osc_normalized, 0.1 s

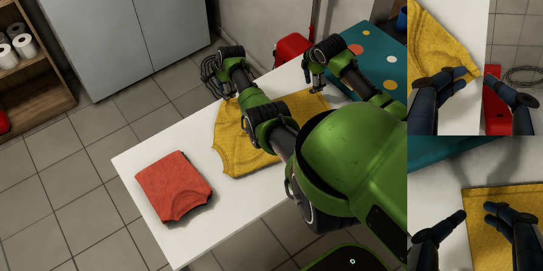R 611 -228 47, 0 0 -100, -98 21 0, 26, tips 0 -22 146, 12 21 146, -12 21 146. L 766 35 46, 0 0 -100, 100 -5 0, 26, tips 0 22 145, 12 -21 146, -12 -21 146. Base. Camera -92 488 1136, 55 -22 -81, -51 -85 -12

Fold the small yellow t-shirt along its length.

[0.001, 0.001, -0.015, 0.000, 0.000, 0.000, 0.59, 0.000, 0.006, 0.000, 0.000, 0.000, 0.000, 0.000, 0.000, 0.000, -0.005, -0.001, -0.012, 0.000, 0.000, 0.000, 0.58, 0.000, 0.000, 0.000, 0.000, 0.000, 0.000, 0.000, 0.000, 0.000, 0.000, 0.000, 0.000]
